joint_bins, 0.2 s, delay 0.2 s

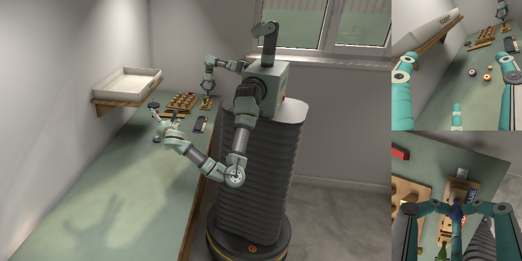R joints 64 50 -51 48 102 -112 -151, 551 -548 68, 1 1 -100, -100 2 -1, 20, tips 0 -19 132, 15 9 131, -15 9 132. L joints -13 42 39 118 -93 78 -156, 408 358 240, 68 -71 -18, -71 -70 4, 142, tips 0 82 147, 71 -41 147, -71 -41 147. Torso joints 377. Base. Camera -248 1394 875, 37 -79 -48, -90 -43 2

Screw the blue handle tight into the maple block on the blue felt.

130 127 125 124 129 129 208 8 128 128 128 128 128 128 128 128 128 128 128 128 128 128 128 128 255 128 128 128 128 128 128 128 128 128 128 128 128 128
